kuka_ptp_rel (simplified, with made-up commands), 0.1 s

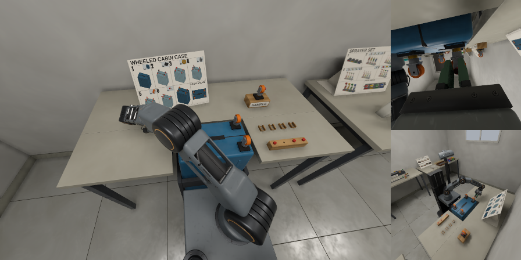R joints -46 49 74 -40 103 -39, 459 240 86, 3 -86 -50, 100 4 -1, 13. Torso joints 389. Base. Head -5 52. Camera 15 159 609, 61 -6 -79, -9 -100 0

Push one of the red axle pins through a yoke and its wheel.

PTP_REL {A1 0.18, A2 -0.26, A3 0.45, A4 0.13, A5 -0.30, A6 0.16}
GRIP(0.0)
